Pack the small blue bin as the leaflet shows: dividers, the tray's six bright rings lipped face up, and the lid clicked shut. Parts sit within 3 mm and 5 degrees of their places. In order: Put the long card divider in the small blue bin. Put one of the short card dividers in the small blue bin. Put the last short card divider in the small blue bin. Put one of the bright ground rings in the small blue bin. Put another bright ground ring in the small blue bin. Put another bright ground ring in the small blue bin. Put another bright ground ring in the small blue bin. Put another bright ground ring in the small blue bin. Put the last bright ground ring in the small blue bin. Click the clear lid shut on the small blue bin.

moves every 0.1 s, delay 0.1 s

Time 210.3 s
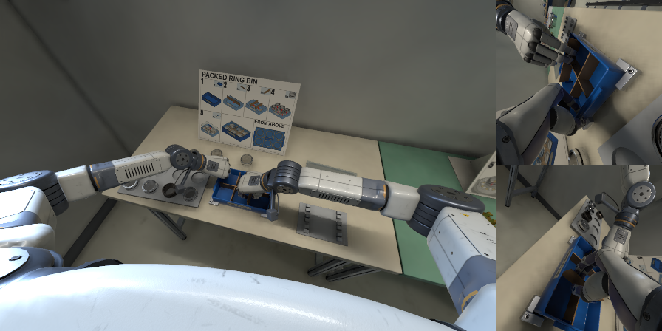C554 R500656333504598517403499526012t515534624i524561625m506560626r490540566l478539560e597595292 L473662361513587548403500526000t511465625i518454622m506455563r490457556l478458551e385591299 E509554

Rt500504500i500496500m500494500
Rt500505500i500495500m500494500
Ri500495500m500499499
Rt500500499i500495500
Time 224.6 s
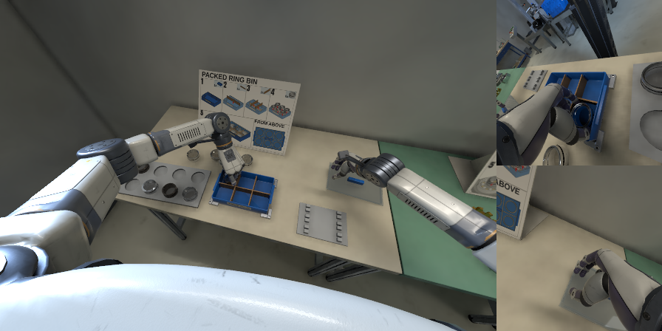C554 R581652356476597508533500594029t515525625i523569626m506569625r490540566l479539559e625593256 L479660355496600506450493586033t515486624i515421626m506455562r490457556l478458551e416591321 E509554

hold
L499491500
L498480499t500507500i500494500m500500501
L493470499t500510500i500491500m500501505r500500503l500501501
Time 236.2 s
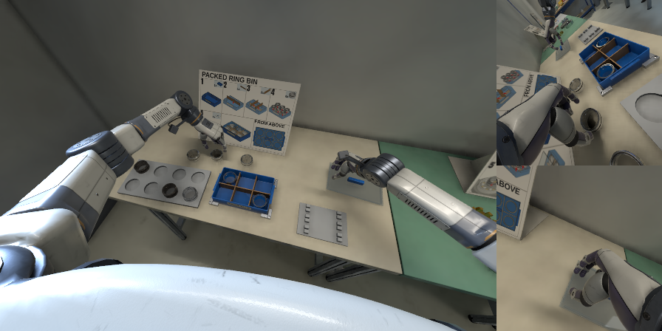C554 R581652356476597508533500594029t515525625i523569626m506569625r490540566l479539559e625593256 L463653386505600499403505525045t515494624i515413625m506457574r490460566l478461559e414587322 E509554

hold
hold
L500509499
L499517499
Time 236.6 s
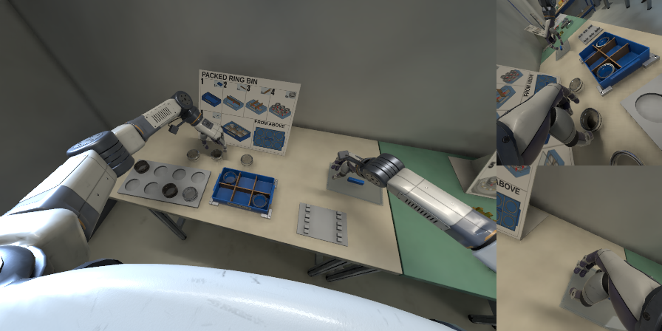C555 R581652356476597508533500594029t515525625i523569626m506569625r490540566l479539559e625593256 L463653386505600499403505525045t515494624i515413625m506457574r490460566l478461559e414587322 E509554

L499521499
L499518500
L500511500
hold
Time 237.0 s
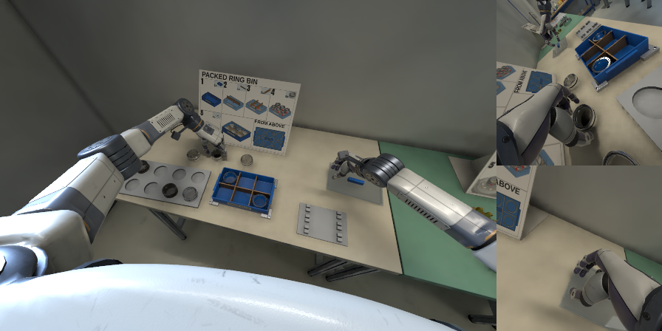C555 R581652356476597508533500594029t515525625i523569626m506569625r490540566l479539559e625593256 L463661386505600498403505525045t515494624i515413625m506457574r490460566l478461559e418590322 E509554

hold
Lt500494500i500505500
hold
hold
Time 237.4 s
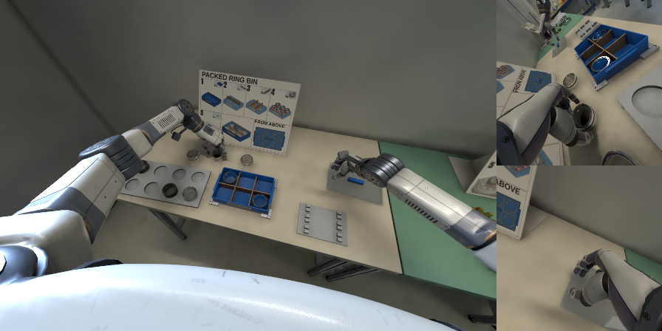C554 R581652356476597508533500594029t515525625i523569626m506569625r490540566l479539559e625593256 L463661386505600499403505525041t515491624i515415625m506457574r490460566l478461559e419590322 E509554

Lt500496500i500505500
Lt500496500i501505500
Li500505500
Lt500501500i500501500
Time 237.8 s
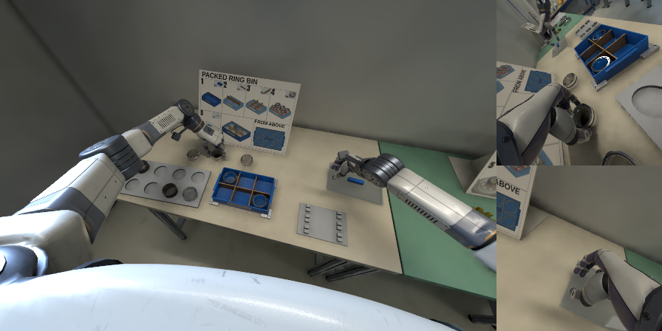C554 R581652356476597508533500594029t515525625i523569626m506569625r490540566l479539559e625593256 L463661386505600499403505525034t515488624i515420625m506457574r490460566l478461559e418590322 E509554

Lt500496500i500505500
Lt501490499i501510499m500500497r500500497l501499498
Lt501487499i501513498
Lm500500497r500500497l501499497
Lt501486498i502514498m500500497r500500497
Lm500500497l500500498
Lm500500497r500500497l500500498
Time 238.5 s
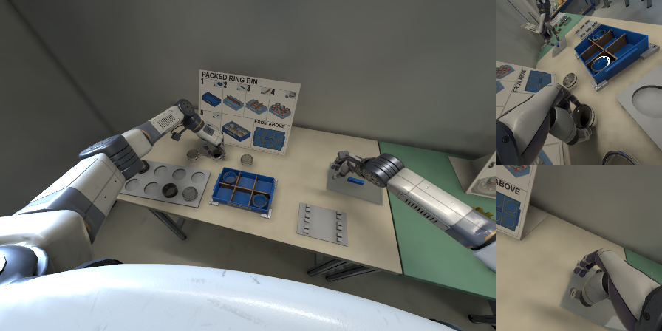C554 R581652356476597508533500594029t515525625i523569626m506569625r490540566l479539559e625593256 L463661386505600499403505525032t515486624i515422625m506456570r490460562l479460556e419590322 E509554

Lm500500497l500500498
Lm500500497r500499497l500499498
L500494499
L500483499m500500497r500499498l500499498
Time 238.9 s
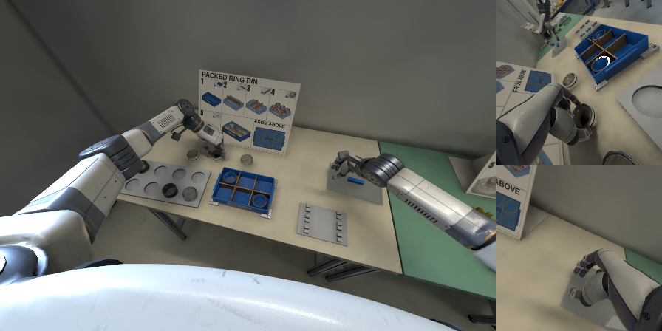C554 R581652356476597508533500594029t515525625i523569626m506569625r490540566l479539559e625593256 L463661386505600499403505525031t515486624i516422625m506456566r490460559l479460554e419590322 E509554

L503470498500499500500
L509460493500496500500m500499498r500499498l500499498e472486495
L519465485500491500500
L530481475500486500500
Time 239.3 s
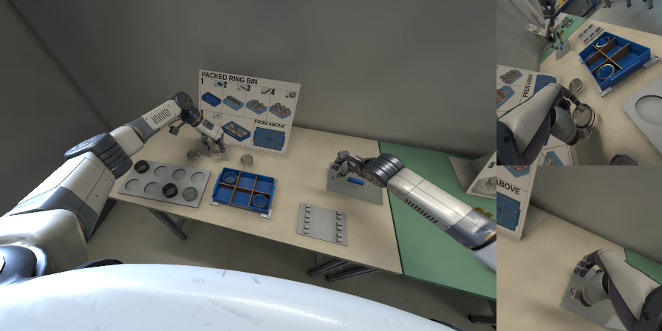C555 R581652356476597508533501594029t515525625i523569626m506569625r490540566l479539559e625593256 L465651385505600499403505523031t515486624i516422625m506456563r490459557l478459552e411587321 E509554

L539495468500482500500i500513498r499498499
L542499466500481499500
L544499465500481499500
L543499465500481499500e492501494
